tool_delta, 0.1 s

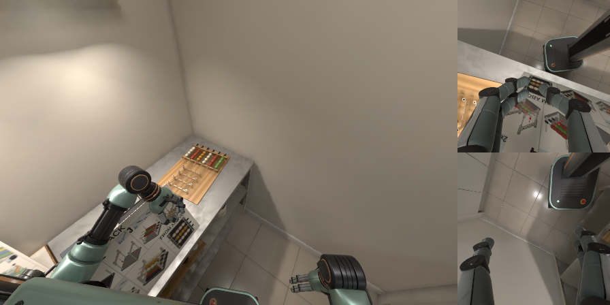R 298 696 53, 11 99 -4, -99 12 6, 126, tips 0 -75 146, 12 74 147, -12 74 147. L -201 594 260, 33 94 -4, -28 6 -96, 15, tips 0 17 146, 12 -16 147, -12 -15 147. Base. Head 7 44. Camera 1680, 0 70 72, 100 0 0

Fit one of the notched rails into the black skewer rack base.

R499500500 L500499500500500500501t500500500i500501500m500500500 B551485506
